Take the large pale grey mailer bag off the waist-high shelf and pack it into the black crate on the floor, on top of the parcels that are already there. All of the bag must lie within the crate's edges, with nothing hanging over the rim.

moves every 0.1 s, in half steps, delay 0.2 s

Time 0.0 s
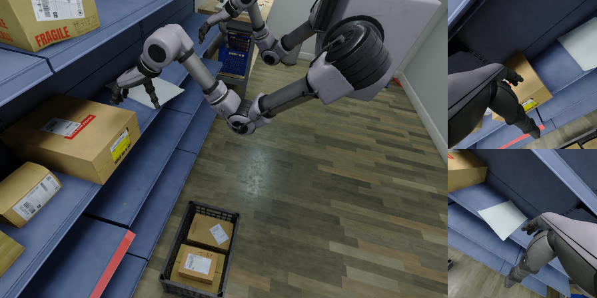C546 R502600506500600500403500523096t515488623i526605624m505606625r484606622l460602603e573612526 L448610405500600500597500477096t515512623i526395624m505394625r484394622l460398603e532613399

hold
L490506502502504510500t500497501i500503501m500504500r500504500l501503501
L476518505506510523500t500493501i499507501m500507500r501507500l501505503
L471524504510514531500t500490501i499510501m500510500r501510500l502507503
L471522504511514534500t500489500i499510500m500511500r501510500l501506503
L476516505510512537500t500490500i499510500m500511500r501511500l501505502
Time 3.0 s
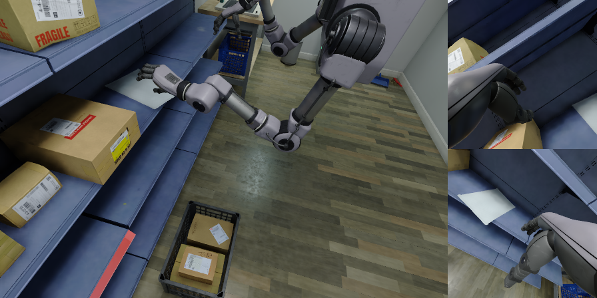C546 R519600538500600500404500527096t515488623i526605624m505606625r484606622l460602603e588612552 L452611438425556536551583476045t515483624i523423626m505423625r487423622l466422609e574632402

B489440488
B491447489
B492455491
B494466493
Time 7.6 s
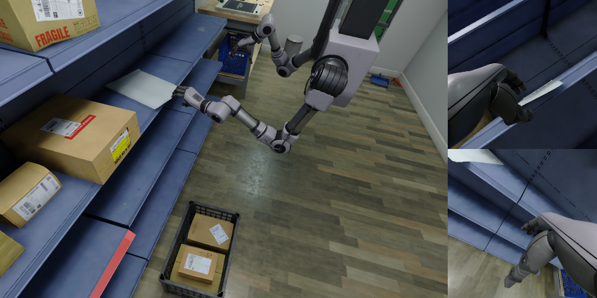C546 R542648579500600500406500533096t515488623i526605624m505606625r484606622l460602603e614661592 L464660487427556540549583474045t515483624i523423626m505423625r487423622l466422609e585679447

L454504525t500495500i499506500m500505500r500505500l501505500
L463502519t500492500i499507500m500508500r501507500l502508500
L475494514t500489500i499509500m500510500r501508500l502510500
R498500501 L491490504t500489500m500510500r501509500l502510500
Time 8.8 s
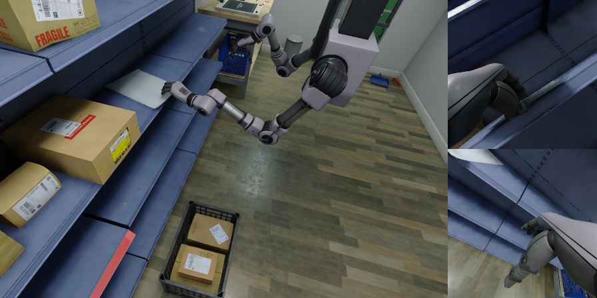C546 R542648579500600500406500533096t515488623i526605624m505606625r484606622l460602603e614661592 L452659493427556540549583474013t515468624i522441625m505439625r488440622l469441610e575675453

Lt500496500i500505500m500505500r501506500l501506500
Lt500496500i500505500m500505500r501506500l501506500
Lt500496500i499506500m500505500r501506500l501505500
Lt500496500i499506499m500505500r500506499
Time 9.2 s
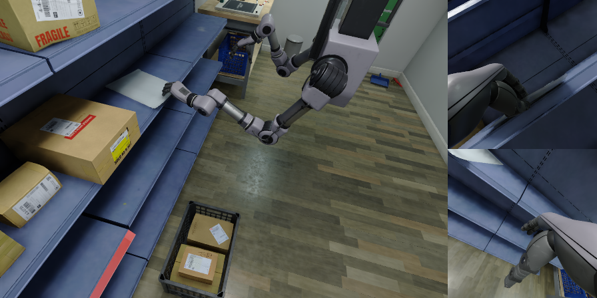C546 R542648579500600500406500533096t515488623i526605624m505606625r484606622l460602603e614661592 L452659493427556540549583474003t515463624i521446626m505445625r489446622l471447610e575675453

Lt500495500i499507499m500505500
Lt500493499m500506499
Lt501493498m500502499
Lt501487496i499508497m500503498
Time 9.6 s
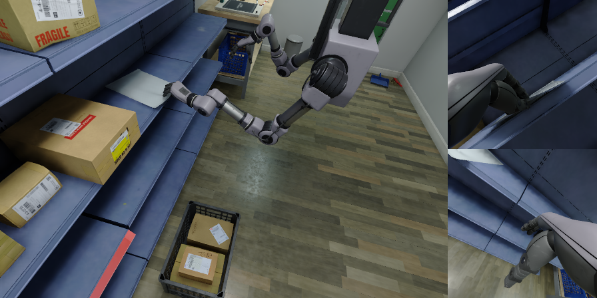C546 R542648579500600500406500533096t515488623i526605624m505606625r484606622l460602603e614661592 L452659493427556540549583474000t515463626i521449626m505450626r489453621l472451610e575675453

hold
hold
hold
hold
hold
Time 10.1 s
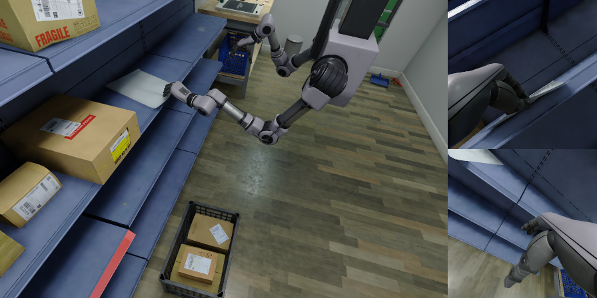C546 R542648579500600500406500533096t515488623i526605624m505606625r484606622l460602603e614661592 L452659493427556540549583474000t513464626i521450625m505450625r489453621l472451610e575675453

hold
hold
Lm500503499
hold
L502492499
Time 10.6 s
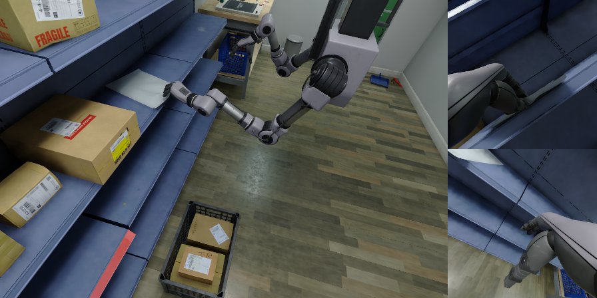C546 R542648579500600500406500533096t515488623i526605624m505606625r484606622l460602603e614661592 L452659493427556540549583474000t512464625i521451625m505450625r489453621l472451610e575675453

L512466492
L523436487
L526418486
L526408486
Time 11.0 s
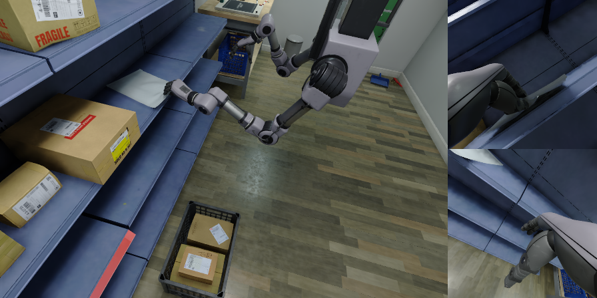C546 R542648579500600500405500533096t515488623i526605624m505606625r484606622l460602603e614661592 L454654492427556540549583474000t512463625i521451625m505451626r489453621l472451610e575675453

L526400486
L528394485
L530398484
L533398480
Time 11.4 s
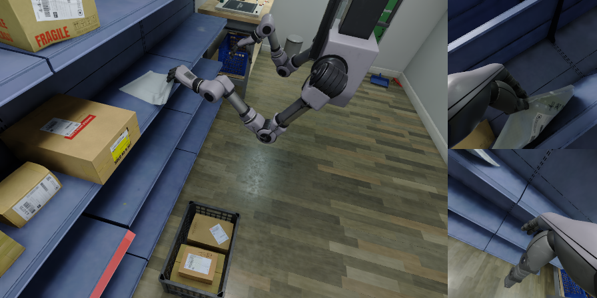C546 R542648579500600500406500533096t515488623i526605624m505606625r484606622l460602603e614661592 L460634489427556540549583474000t512463625i521451625m505451626r489453621l472451610e573674454

L538402478
L546406475
L554428469499500498500
L560448463500498496500
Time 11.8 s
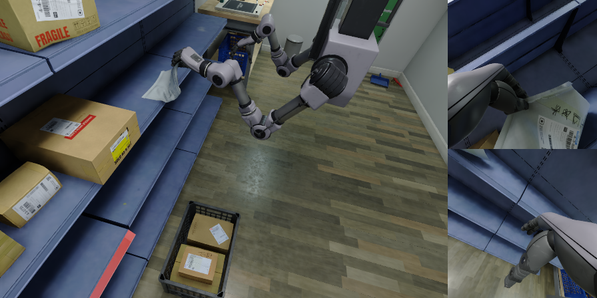C546 R542648579500600500405500533096t515488623i526605624m505606625r484606622l460602603e614661592 L469611484427556540549583474000t512463625i521451625m505451626r489453621l472451610e563669455

L556476459501496493500
L546496457499494489500
L533514456500492485500
L522526457502488479500
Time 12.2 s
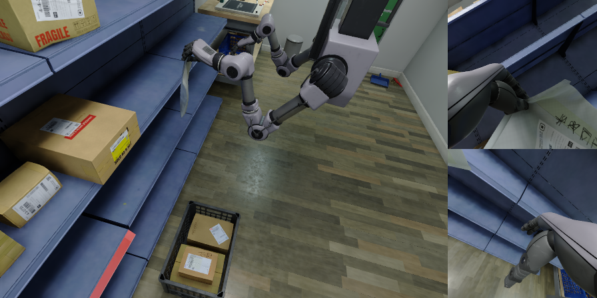C546 R542648579500600500405500533096t515488623i526605624m505606625r484606622l460602603e614661593 L480605476429559538554581475000t512463625i521452625m505451626r489453621l472451610e561669450

L503542459503486477500
L490558459503482472500
L479568455502478471500
L476570454503476472500
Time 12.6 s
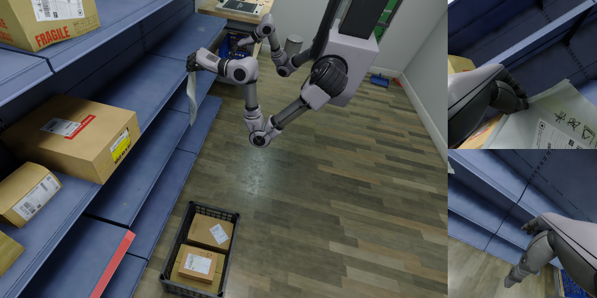C546 R542648579500600500405500533096t515488623i526605624m505606625r484606622l460602603e614661593 L482614467436570532569571483000t512463625i520452625m505451626r489453621l472451610e563670440

L477574451503474472500
L478574448501472473500
L482570447500470476500
L483570444501468478500
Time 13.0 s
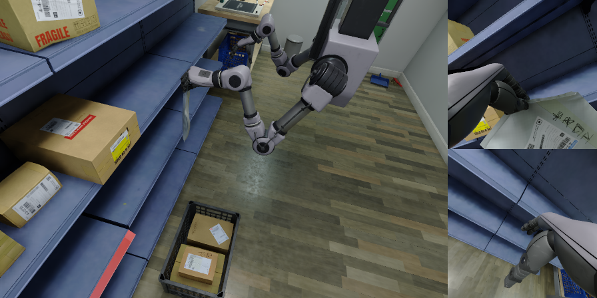C546 R542648579500600500405500533096t515488623i526605624m505606625r484606622l460602603e614661593 L478629456447582522583555498000t511463625i520452625m505451626r489453621l472451610e566672431

L488570440502468479500
L490572436500468480500
L494568434499466483500
L495566432497464484500
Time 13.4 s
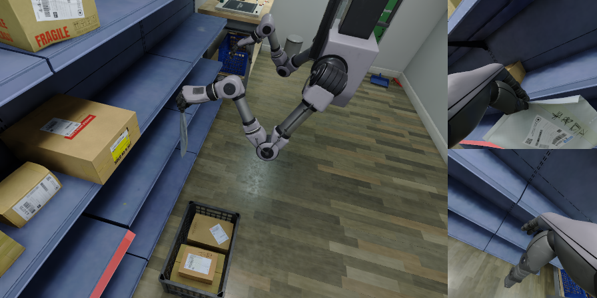C546 R542648579500600500405500533096t515488623i526605624m505606625r484606622l460602603e614661593 L475643445455588514589543516000t511463625i520452625m505450626r489453621l472451610e569673426

L499564430495464485500
L502560428494466487500
L505560425493464490500
L509556423491464491500
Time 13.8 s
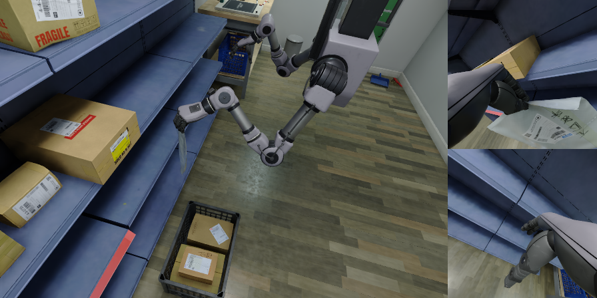C546 R542648579500600500406500533096t515488623i526605624m505606625r484606622l460602603e614661593 L475657429464593501586533538000t511463625i520452625m505450626r489453621l472451610e573673419

L512554422490464493500
L514550421489464496500
L519546416488464497500
L520542414486464498500
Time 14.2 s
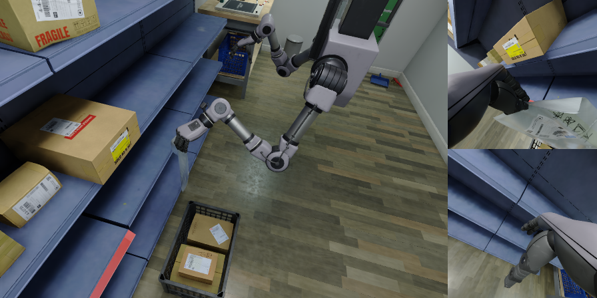C546 R542648579500600500405500533096t515488623i526605624m505606625r484606622l460602603e614661593 L478671410471595485573532560000t511463625i520452625m505450626r489453621l472451610e578672409

L522538413485464500500
L524532414481466502500
L529528414480468505500
L530524411478470506500
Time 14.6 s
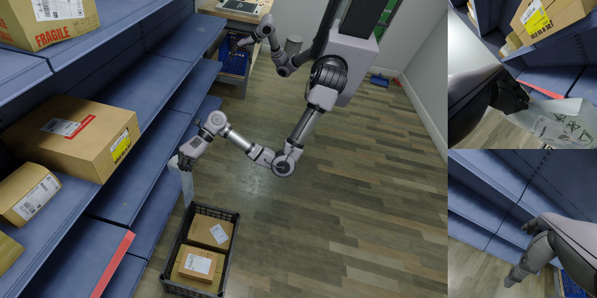C546 R542648579500600500405500533096t515488623i526605624m505606625r484606622l460602603e614661593 L483679391477592469556539573000t511463625i520452625m505450626r489453621l472451610e582670402

L530518413477472508500
L531512415474472510500
L533508414472474511500
L532502417472478511500
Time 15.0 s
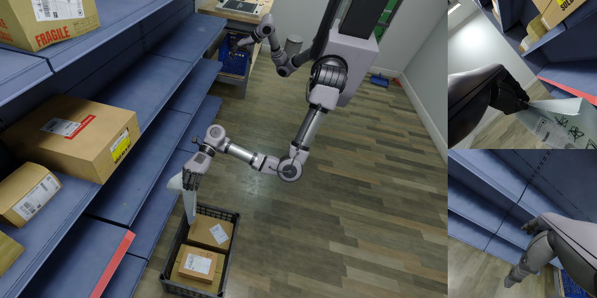C546 R542648579500600500405500533096t515488623i526605624m505606625r484606622l460602603e614661593 L488682374480585452540552576000t511463625i520452625m505450626r489453621l472451610e586668396

L533498419471480513500
L533492423469482514500
L534488425467486515500
L531486433468490512500
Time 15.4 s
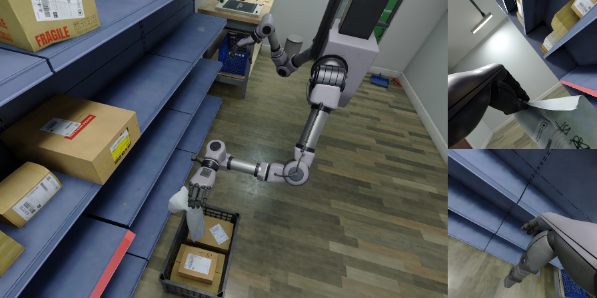C546 R542648579500600500405500533096t515488623i526605624m505606625r484606622l460602603e614661593 L495682356482572433522570568000t511463625i520452625m505450626r489453621l472451610e589664389

L519490460481494507500
L505496487
hold
hold
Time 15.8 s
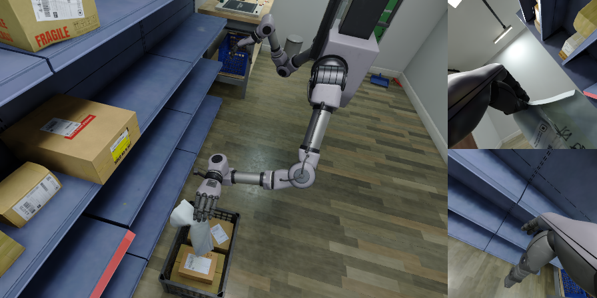C546 R542649579500600500406500533096t515488623i526605624m505606625r484606622l460602603e614661593 L501679344482557420513582556000t511463625i520452625m505450626r489453621l472451610e592660383

hold
hold
hold
hold
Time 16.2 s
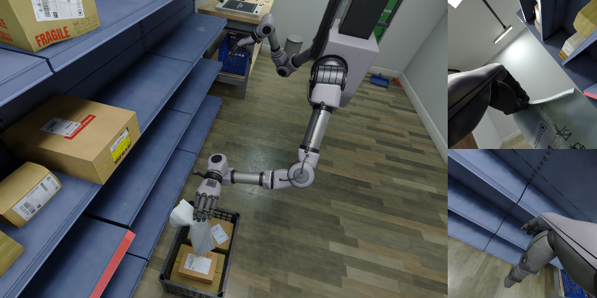C546 R542648579500600500406500533096t515488623i526605624m505606625r484606622l460602603e614661592 L500679344482557420513582556000t511463625i520452625m505450626r489453621l472451610e592660383

hold
hold
hold
hold
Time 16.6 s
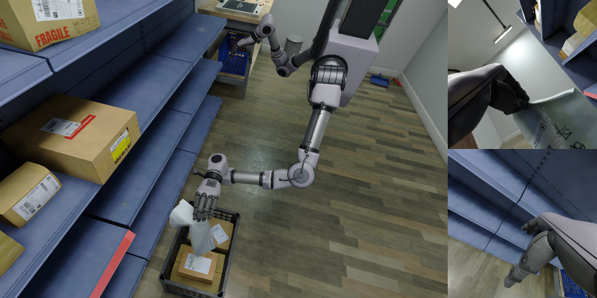C546 R542648579500600500405500533096t515488623i526605624m505606625r484606622l460602603e614661592 L500679344482557420513582556000t511463625i520452625m505450626r489453621l472451610e592660383

hold
hold
hold
R500506500 L500504500
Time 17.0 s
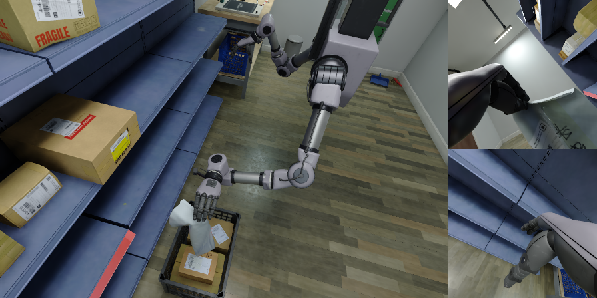C546 R542648579500600500406500533096t515488623i526605624m505606625r484606622l460602603e614661592 L500679344482557420513582556000t511463625i520452625m505450626r489453621l472451610e592660383

R500514500e500514500 L500514500e498514501
R500524500e498524501 L500524500e500526500
R500532500e496534502 L500532500e499536498
R500540500e500540500 L500538500e500540500
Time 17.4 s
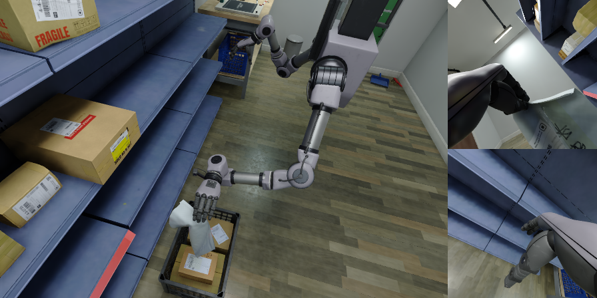C546 R542651579500600500406500533096t515488623i526605624m505606625r484606622l460602603e614662592 L500681344482558420513582556000t511463625i520452625m505450626r489453621l472451610e592661383

R500548500e504546498 L500548500e499546503
R500556500e509550496 L500556500e499550507
R500550500e505546497 L500550500e500546504
R500542500e502542499 L500540500e500540500
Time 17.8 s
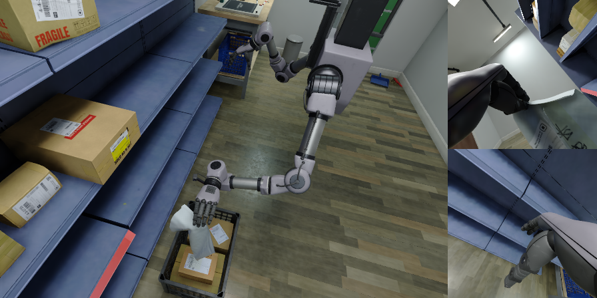C546 R542660579500600500406500533096t515488623i526605624m505606625r484606622l460602603e614670592 L500691344482558420513582556000t511463625i520452625m505450626r489453621l472451610e592670384

R500540500e500542500 L499540498e500540500
R500540500e498542501 L500538500e499540498
R502540499e498540501 L500540500e500542500
R500542500e500542500 L500542500e500542500
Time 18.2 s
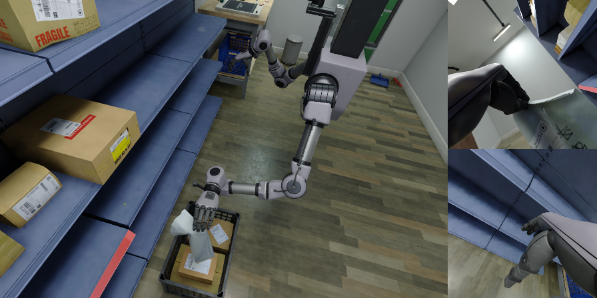C546 R542670579500600500406500533096t515488623i526605624m505606625r484606622l460602603e615680592 L500700344482557420513582556000t511463625i520452625m505450626r489453621l472451610e592679384

R500542500e500542500 L500542500e500542500
R500542500e500542500 L500542500e500542500
R500542500e500544500 L500542500e500542500
R500540500e497542499 L500538500e499542498
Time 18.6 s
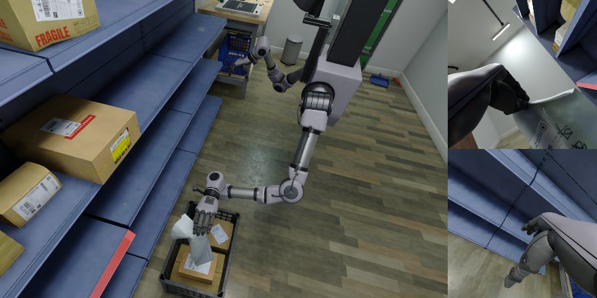C546 R542680579500600500406500533096t515488623i526605624m505606625r484606622l460602603e615691592 L500710344482557420513582556000t511463625i520452625m505450626r489453621l472451610e592691384

R500540500e497542499 L500540500e499542498
R499544498e500544500 L500544500e500544500
R500544500e502544499 L500544500e499544503
R500542500e500542500 L500540500e500542500
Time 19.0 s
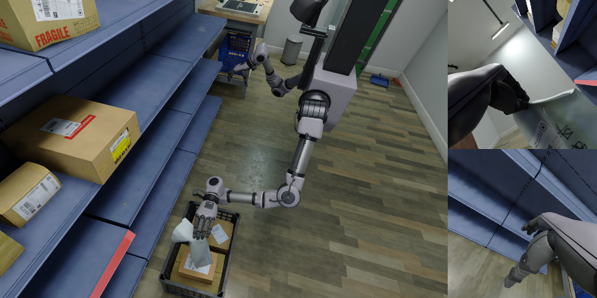C546 R542687579500600500406500533096t515488623i526605624m505606625r484606622l460602603e615698592 L500718344482557420513582556000t511463625i520452625m505450626r489453621l472451610e592697384

R500544500e500542500 L500542500e500542500
R500542500e500544500 L500542500e500544500
R500542500e500542500 L500542500e500544500
R500542500e498542501 L500542500e500544500
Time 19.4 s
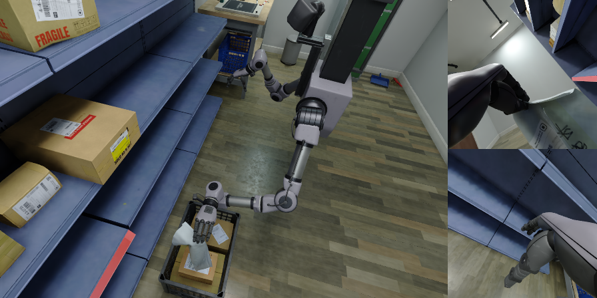C546 R542698579500600500406500533096t515488623i526605624m505606625r484606622l460602603e615709592 L500728344482557420513582556000t511463625i520452625m505450626r489453621l472451610e592709384

R500542500e499542498 L500542500e500542500
R500542500e500542500 L500542500e500542500
R500540500e498540501 L500540500e500540500
R500534500e494538501 L500534500e498538496
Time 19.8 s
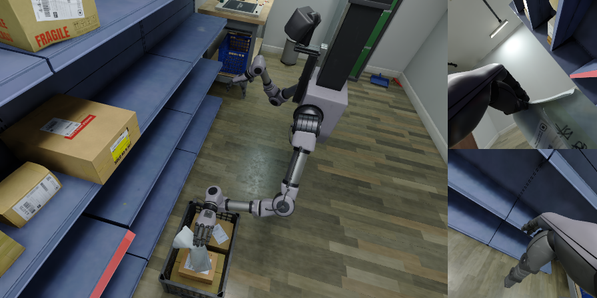C546 R542706579500600500406500533096t515488623i526605624m505606625r484606622l460602603e615716592 L500736344482557420513582556000t511463625i520452625m505450626r489453621l472451610e592716384

R500526500e490534502 L500526500e499534494
R499518498e492522502 L500516500e500522496
L499508498
hold
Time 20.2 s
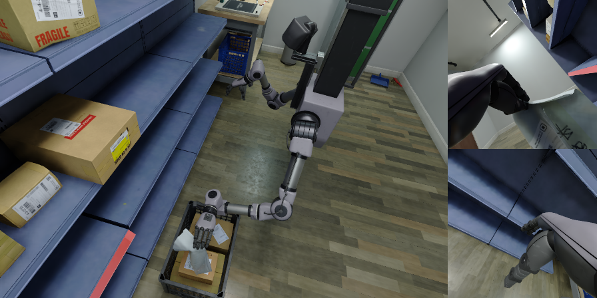C546 R542713579500600500405500533096t515488623i526605624m505606625r484606622l460602603e614725593 L500743344482557420513582556000t511463625i520452625m505450626r489453621l472451610e592725383

L500502500
hold
hold
hold
hold
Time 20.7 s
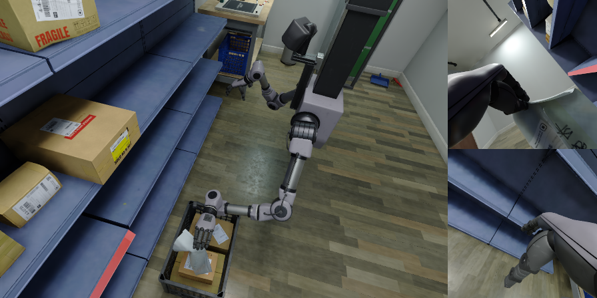C546 R542713579500600500406500533096t515488623i526605624m505606625r484606622l460602603e614725592 L500743344482557420513582556000t511463625i520452625m505450626r489453621l472451610e592724383

hold
hold
hold
hold
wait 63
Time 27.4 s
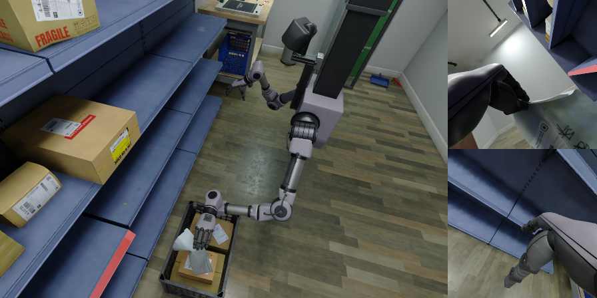C546 R542713579500600500406500533096t515488623i526605624m505606625r484606622l460602603e614725592 L500744344482557420513582556000t511464626i520452625m505450626r489453621l472451610e592725383

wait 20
L510520480498500501500
L522542461
L527554454498498501500
L526554461
L520558477
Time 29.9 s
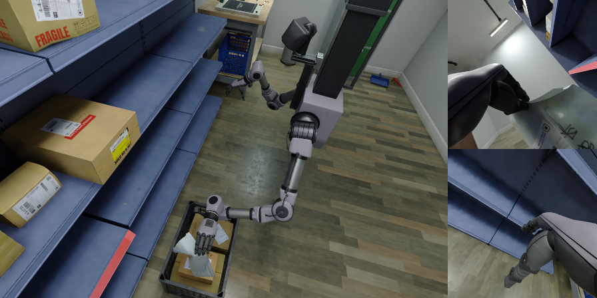C546 R542713579500600500405500533096t515488623i526605624m505606625r484606622l460602603e614725592 L504751338482556419512583555000t511464626i520452625m505450626r489453621l472451610e594724382

L517562494
R499500503 L514554520503500501500
L512542541504500500500
L511526563506500499500
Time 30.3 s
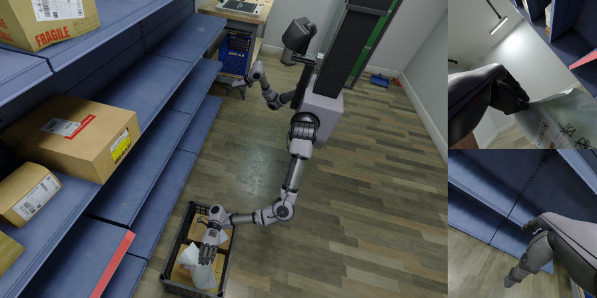C546 R542713579500600500406500533096t515488623i526605624m505606625r484606622l460602603e614725592 L508763336482557420512582555000t511464626i520452625m505450626r489453621l472451610e596728387

L509512577505498497500
L509510586505498497500
L505514588506498499500
L505522588508498498500
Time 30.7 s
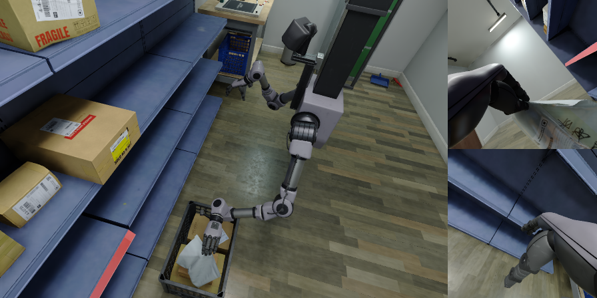C546 R542713579500600500406500533096t515488623i526605624m505606625r484606622l460602603e614725592 L510767351484560422512580559000t511464626i520452625m505450626r489453621l472451610e598734395

L505526583508496498500
L503534582508496498500
L502540585510498498500
L502544585510498498500
